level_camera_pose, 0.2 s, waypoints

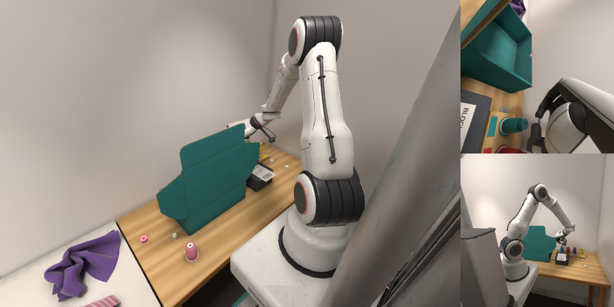R 11 555 905, -14 90 41, -98 -5 -21, 4, tips 24 48 154, 26 82 157, 9 64 89, -15 61 80, -31 60 72. Base. Camera 675, -1 53 85, 100 1 0
R503639476486590541402495479004t500500500i500500500m500500500r500500500l500500500 B500500500

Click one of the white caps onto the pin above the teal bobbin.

R502640477486590541402495479000t502515494i503485492m500500502r500500501l501500500
